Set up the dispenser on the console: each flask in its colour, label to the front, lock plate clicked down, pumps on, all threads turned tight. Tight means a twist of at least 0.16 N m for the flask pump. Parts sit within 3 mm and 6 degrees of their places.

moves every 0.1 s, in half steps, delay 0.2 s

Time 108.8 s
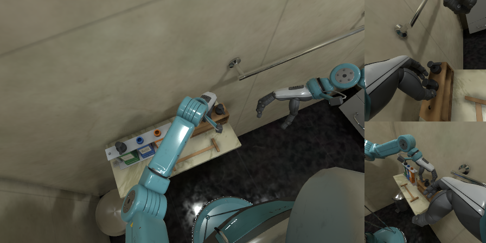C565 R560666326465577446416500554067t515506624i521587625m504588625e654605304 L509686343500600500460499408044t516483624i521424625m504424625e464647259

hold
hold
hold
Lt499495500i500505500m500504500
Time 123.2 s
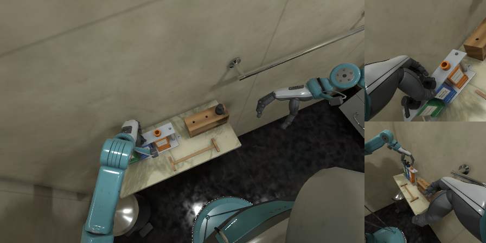C565 R560666326465577446416500554067t515506624i521587625m504588625e654605304 L448678317500600500518500402044t515483624i521424625m504424625e434649225

hold
Lt500497500i500503500m500503500
Lt500495500i500505500m500505500
Lt500495500i500505500m500505500
Lt500495500i500505500m500505500
Lt500496500i500505500m500505500
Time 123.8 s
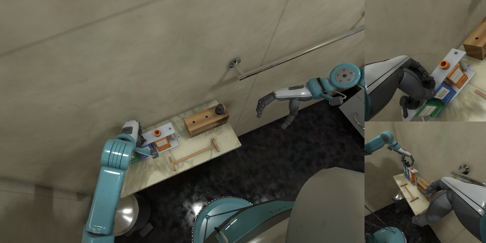C565 R560666326465577446416500554067t515506624i521587625m504588625e654605304 L448678317500600501518501402037t515480625i521427625m504427625e434649225

Lt500496500i500505500m500505500
Lt500501500i500505500m500505500
Lt500499500i500502500m500501500
Lt501489498i500506498m500502499
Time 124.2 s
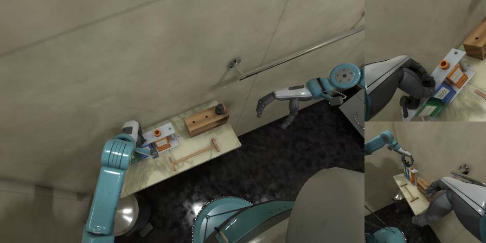C565 R560666326465577446416500554067t515506624i521587625m504588625e654605304 L448678317500600501518501402029t515477625i521432626m504433626e434649225

Lt501479495i500511497m500504498
L500500500500506500500t502474492i499515495m500507497
L500500500499534502500t502476492i499515495
L500500500499566502500i499517495m501509497
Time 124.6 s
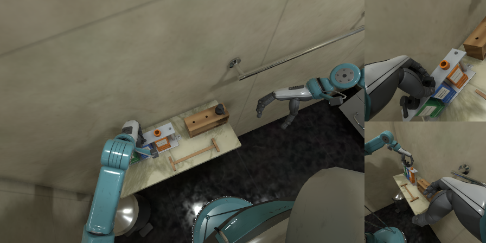C565 R560666326465577446416500554067t515506624i521587625m504588625e654605304 L448678317500600501516500401026t516474624i521433625m504433625e434649224

L501500498498580499500
L501500498499584497500t501477493
L501500498501584498500
L501500498500584500500
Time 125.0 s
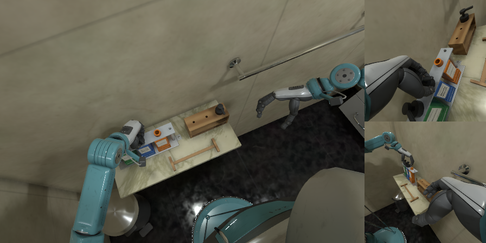C565 R560666326465577446416500554067t515506624i521587625m504588625e654605304 L448678316499600500471500404025t517474624i521433626m504434625e428642225

L503500497500584500500
L503500497500580500500t495477493m501506498
L503498497500552500500
L504500495498522499500t490477492
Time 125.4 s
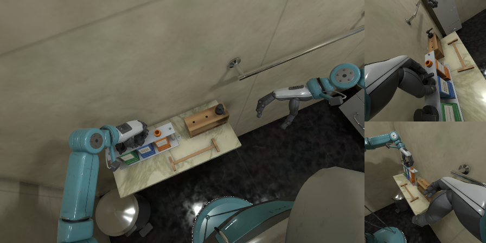C565 R560666326465577446416500554067t515506624i521587625m504588625e654605304 L448678317500600501422500437025t522474624i520432626m504435625e428637235

hold
hold
Lt489477492i500519494
hold
